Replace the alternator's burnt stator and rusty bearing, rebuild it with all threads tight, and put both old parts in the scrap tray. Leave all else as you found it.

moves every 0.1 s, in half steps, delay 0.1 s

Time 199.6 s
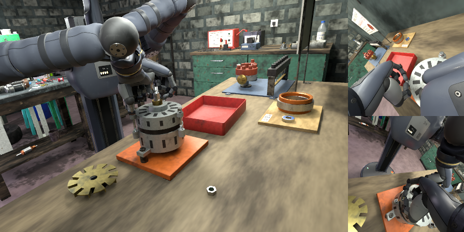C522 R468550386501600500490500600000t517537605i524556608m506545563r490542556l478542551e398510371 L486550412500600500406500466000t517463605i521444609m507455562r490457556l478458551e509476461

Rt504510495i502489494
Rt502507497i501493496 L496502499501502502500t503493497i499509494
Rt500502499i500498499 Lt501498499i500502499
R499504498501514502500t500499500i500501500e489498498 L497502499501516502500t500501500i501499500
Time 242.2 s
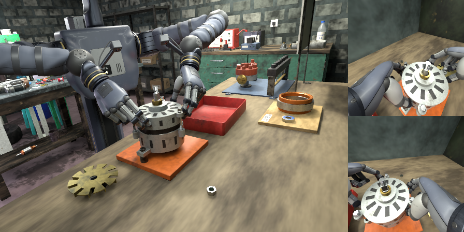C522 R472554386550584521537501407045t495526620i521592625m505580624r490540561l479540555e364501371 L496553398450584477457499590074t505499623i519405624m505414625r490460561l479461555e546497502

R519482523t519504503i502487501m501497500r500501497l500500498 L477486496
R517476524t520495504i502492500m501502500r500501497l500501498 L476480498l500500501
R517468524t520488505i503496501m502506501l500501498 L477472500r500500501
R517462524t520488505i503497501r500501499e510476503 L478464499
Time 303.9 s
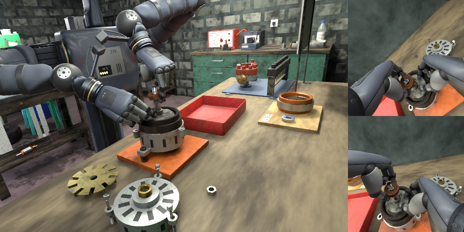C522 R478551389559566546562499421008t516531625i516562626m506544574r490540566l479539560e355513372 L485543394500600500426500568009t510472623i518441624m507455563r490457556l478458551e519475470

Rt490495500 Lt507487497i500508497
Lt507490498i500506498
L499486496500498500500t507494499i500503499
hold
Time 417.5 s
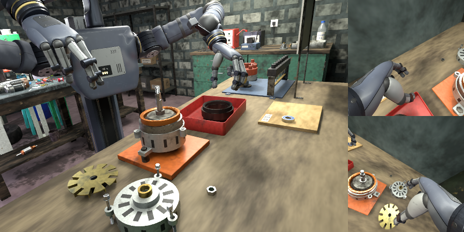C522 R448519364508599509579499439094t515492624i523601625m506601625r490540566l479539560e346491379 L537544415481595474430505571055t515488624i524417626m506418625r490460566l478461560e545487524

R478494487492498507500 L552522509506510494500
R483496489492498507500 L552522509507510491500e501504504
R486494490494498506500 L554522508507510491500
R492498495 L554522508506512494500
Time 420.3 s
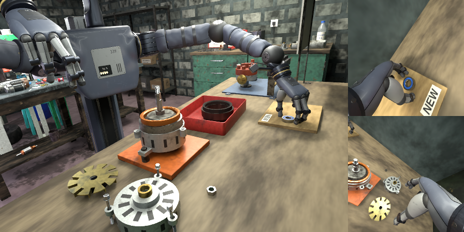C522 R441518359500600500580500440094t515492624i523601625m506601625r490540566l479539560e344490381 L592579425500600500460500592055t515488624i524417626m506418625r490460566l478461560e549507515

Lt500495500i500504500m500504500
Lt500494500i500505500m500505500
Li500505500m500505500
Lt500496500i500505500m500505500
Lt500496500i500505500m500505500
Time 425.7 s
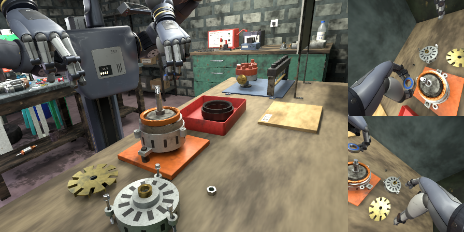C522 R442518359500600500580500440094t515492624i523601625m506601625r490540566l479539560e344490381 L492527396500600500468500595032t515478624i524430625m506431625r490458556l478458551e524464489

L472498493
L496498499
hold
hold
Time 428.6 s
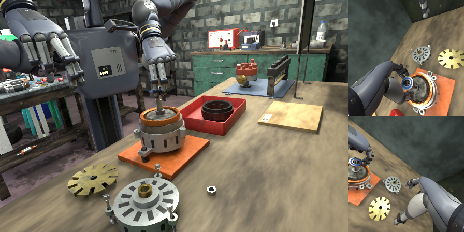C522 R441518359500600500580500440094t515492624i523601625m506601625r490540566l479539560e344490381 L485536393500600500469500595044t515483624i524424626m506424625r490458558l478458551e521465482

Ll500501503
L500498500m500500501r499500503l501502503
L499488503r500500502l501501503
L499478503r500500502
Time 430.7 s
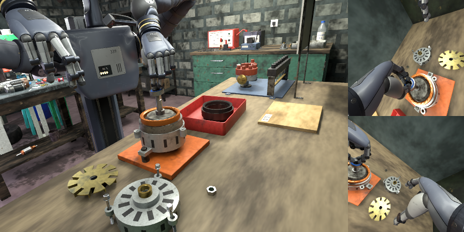C522 R441517359500600500580500440094t515492624i523601625m506601625r490540566l479539560e344490381 L484533394500600500469500595008t516464623i523440624m506442623r490460565l478461559e521465483

L503534501t499509502i500497501m501493503r500500501e497504492
Lt500510503i500497501m501493504
L504534501t500511503i500496501m501492504
Lt501512503m501491505
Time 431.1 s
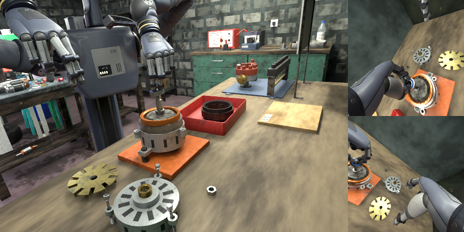C522 R441517360501600500580500440094t515492624i523601625m506601625r490540566l479539560e344490381 L484533394501600499469502595010t514465623i523439625m506441623r490460566l478461559e521464482

Lt501513503i501496501m501490505
Lt501514503i501496501m501489505
L506534500498500505500t501515503m501488505
L507534502493500509500t502516503i501496501m501487506
L508534505491500512500i500499500m501487506
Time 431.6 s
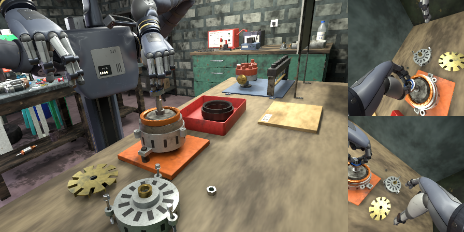C522 R441517360501600500580500440094t515492624i523601625m506601625r490540566l479539560e344490381 L484533394499600496469504595014t514466623i524435626m506440623r490460566l478461559e521464483

L508536505491500512500t503516503i500502500m500486506
hold
L500516500t499496500
Lt499490499
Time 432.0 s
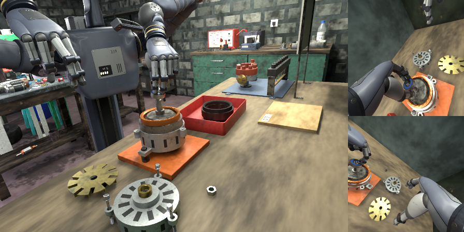C522 R442517359500600500580500440094t515492624i523601625m506601625r490540566l479539560e344490381 L485536394493599490468508595032t516481626i524436626m506433626r490460566l478461559e525467486

Lt499490499m500495503
Lt499493498m500497502
Lt499493498i499501499m500499501
Lt499493498i499502499m500501501
L500514500t500495498
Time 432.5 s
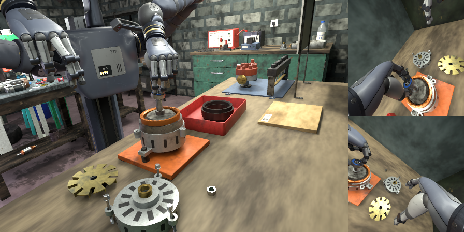C522 R441517359500600500580500440094t515492624i523601625m506601625r490540566l479539560e344490381 L485536394493599489469508595026t515473625i524436625m506430627r490460566l478461559e525467486

L501508502t501487497i499506499m500509497r500500499l501500499
L503504501t501484496i499507498m500510496r500500498
L502502499503500501500t500492498i500501499m500505497r500500499
Lt500504500i500493500m500494500l500500501
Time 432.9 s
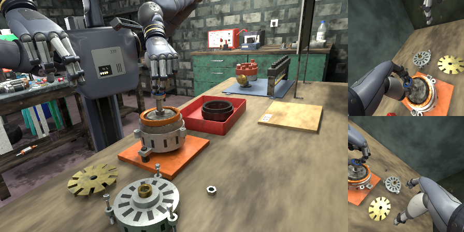C522 R441518359500600500580500440094t515492624i523601625m506601625r490540566l479539560e344490381 L485535394493599490468507595017t516470624i523438625m506437625r490460565l479461559e525467486

Lt499511500i500488501m500489501r500500501
Lt499511501i500488501m500491501
Lt500508500i500494500
Lt500503500
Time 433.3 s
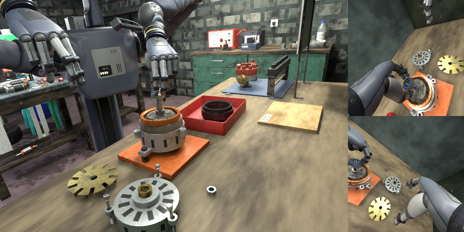C522 R441518359500600500580500440094t515492624i523601625m506601625r490540566l479539560e344490381 L485536394493599491468507595039t515480625i523426626m506426625r490460566l479461560e525467486

Lt501500500
L500496500503500497500t500499500
L499480496512500491500
L495470493519500487500
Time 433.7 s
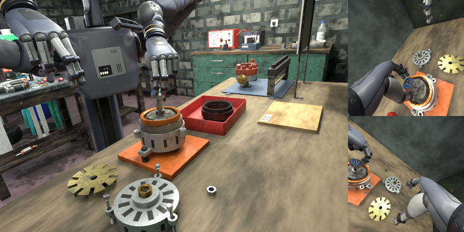C522 R442517359500600500580500440094t515492624i523601625m506601625r490540566l479539560e344490381 L485535394495600493468505595041t515481624i523425625m506426625r490460566l479461560e525467486

L496480495
L497494499505500496500
hold
Lt500494500i500505500m500506500
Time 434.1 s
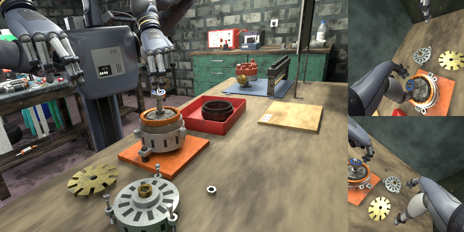C522 R441518359500600500580500440094t515492624i523601625m506601625r490540566l479539560e344490381 L484531394500600501469499595041t515481624i523425625m506426625r490460566l479461560e521464483

Lt500488500i500511500m500511500
Lt500491500i500509500m500508500
Lt501484496i499507498m500508497r500500499l500500499
Lt500497500i500503500m500503500r500500501l500501500
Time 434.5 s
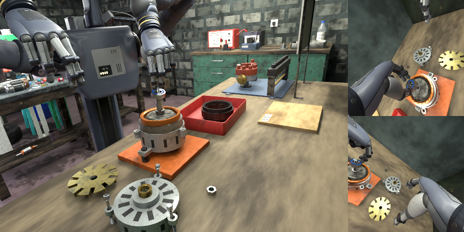C522 R441518359500600500580500440094t515492624i523601625m506601625r490540566l479539560e344490381 L484531394500600501469499595021t515471624i523435625m506435625r490460566l479461560e520464483

Lt501486495i499507498m499508497r500500499l500500499
Lt499506502i501497501m500499501r499500500l501500500
Lt500496499i500502500m500502499
Lt499508503i501498502m500496502r500500501l500500501
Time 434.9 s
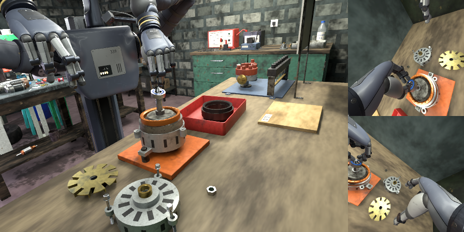C522 R441518359500600500580500440094t515492624i523601625m506601625r490540566l479539560e344490381 L485531394500600501469499595010t515464623i523438625m506440624r490460565l479461559e521464483

Lm500498501
Lt500505501
hold
Li500500499
L500502500
L500508500e498496501
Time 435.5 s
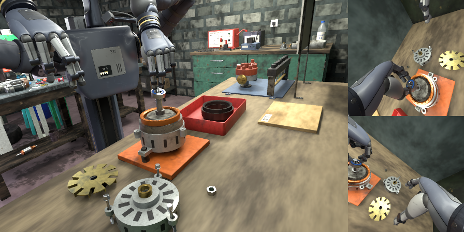C522 R441518359500600500580500440094t515492624i523601625m506601625r490540566l479539560e344490381 L485531394500600501469499595016t515469624i524437626m506438625r490460566l479461560e521464483

L501514502
L501516502
L500516500
L500516500
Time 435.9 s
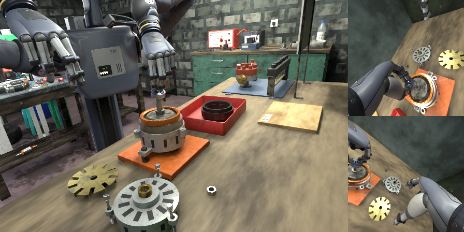C522 R441518359500600500580500440094t515492624i523601625m506601625r490540566l479539560e344490381 L485534394500600501469499595016t515469624i524437625m506438625r490460566l479461560e520464482

L502522499
L501522497
L502526499t501493499i500502500m500503500r500500499l500500499
Lt502484496i499505499m500506498r500500497l501500497
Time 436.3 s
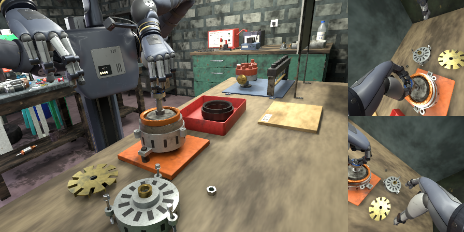C522 R441517360500600500580500440094t515492624i523601625m506601625r490540566l479539560e344490381 L484535394500600500469500595017t515470624i524438625m506438624r490460566l479461560e521465482

Lt502475491i499509497m500510496
L504522499t502478492i499507497m500507497r500500497l501499497
Lt501485495i500501499m500503499r500500497l501500497
Lt500492498i500495502m500501501r500500497l500500498
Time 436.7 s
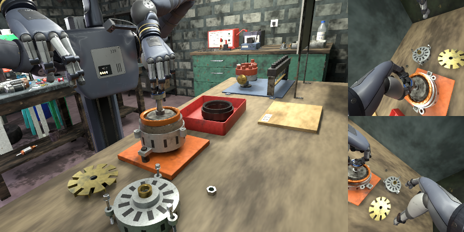C522 R441517360500600500580500440094t515492624i523601625m506601625r490540566l479539560e344490381 L484536394500600500469500595010t515468624i523446622m506441623r490460563l479461557e521465482

L505524496t500493498r500500497l500500498
L504530494t500494499i500496502m500500502r500500497l500500498
L505536496t500495499i501495502m500499502l500499498
L506542498t500496499i501494502m500498502r500499499
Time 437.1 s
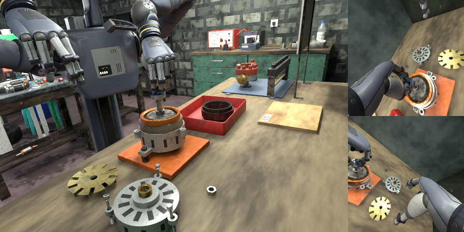C522 R441517360501600500580500440094t515492624i523601625m506601625r490540566l479539560e344490381 L484536394500600499469501595011t516469624i522444623m506442622r490460559l479461554e521465481

L504546499503500501500t500496499m500497503r500498500l500499500
L503544497t499497499i501493502l500500501
Lt500495499i501495502r499499502l500500502
L504528499t500492498i501497501m500499501r499500500l500500501
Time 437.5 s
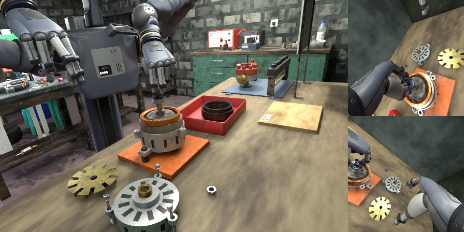C522 R441517360500600500580500440094t515492624i523601625m506601625r490540566l479539560e344490381 L484540393500600499469501595013t516470624i523443623m506442622r490458558l478460553e521467480

Lt500489497i500499501m500500501r500499499l500499499
Lt500488497m500501501r500499497
Lt500486496m500501500l500499498
L505526496t500488497
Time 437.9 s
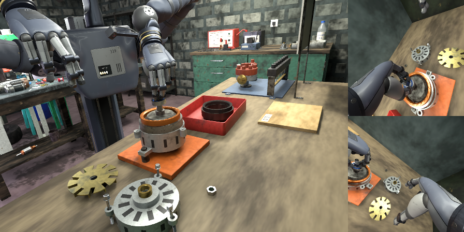C522 R441517360501600500580500440094t515492624i523601625m506601625r490540566l479539560e344490381 L484540393500600499469501595013t516470624i523442624m506442623r490458558l478459553e521467480

L505532496t500490498m500500501e497506491
L505538496i500498500r500499499l501500499
L505542496t500491498i500497501m500499502
L506548498t500492498
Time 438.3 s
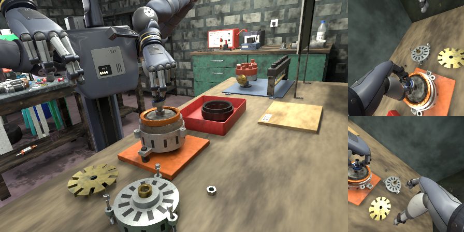C522 R441517360501600500580500440094t515492624i523601625m506601625r490540566l479539560e344490381 L484541393500600499469501595013t516471624i523443623m506443622r490457557l478458551e521467480

L506552500t500490498i501496502
L506558500t500488497i501496502m501498503
L504564501t500485496i500497501m501499502
hold
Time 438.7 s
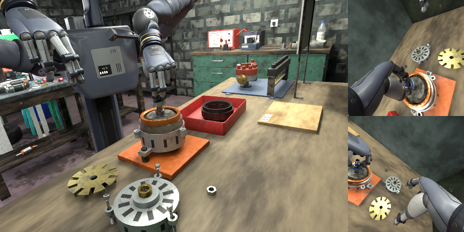C522 R441517360501600500580499440094t515492624i523601625m506601625r490540566l479539560e344490381 L484541393500600497469503595013t516473625i522445622m505444620r490457556l478458551e521467479

Lt500482495i500497501m500499503
L504560501t501474492i500501501m500503503
Lt502470489i500503500m500505502
L504556501t502468489
